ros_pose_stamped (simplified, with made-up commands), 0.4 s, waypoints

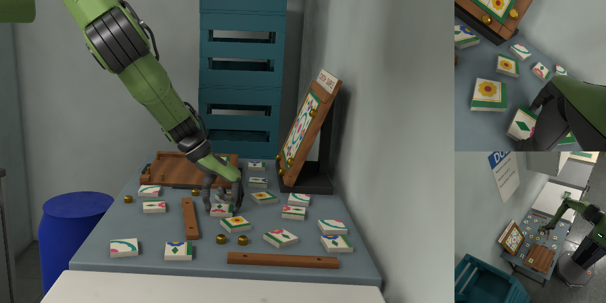R 209 -521 856, -2 1 -100, 36 -93 -1, 33, tips 15 12 125, 15 76 125, 6 43 74, -10 41 66. Base. Camera -721 -940 1283, 88 39 -27, 41 -91 3
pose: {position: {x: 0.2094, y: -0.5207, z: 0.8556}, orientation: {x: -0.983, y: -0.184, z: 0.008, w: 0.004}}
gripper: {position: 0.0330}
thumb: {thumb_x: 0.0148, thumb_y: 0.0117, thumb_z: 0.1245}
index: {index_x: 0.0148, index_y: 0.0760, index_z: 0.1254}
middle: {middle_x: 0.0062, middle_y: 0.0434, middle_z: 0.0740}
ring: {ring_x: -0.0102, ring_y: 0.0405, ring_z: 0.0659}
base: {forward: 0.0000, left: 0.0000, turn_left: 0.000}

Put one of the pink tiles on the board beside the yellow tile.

pose: {position: {x: 0.2090, y: -0.5201, z: 0.8582}, orientation: {x: -0.983, y: -0.185, z: 0.005, w: 0.002}}
gripper: {position: 0.0159}
thumb: {thumb_x: 0.0161, thumb_y: 0.0363, thumb_z: 0.1203}
index: {index_x: 0.0173, index_y: 0.0519, index_z: 0.1202}
middle: {middle_x: 0.0062, middle_y: 0.0435, middle_z: 0.0687}
ring: {ring_x: -0.0102, ring_y: 0.0406, ring_z: 0.0607}
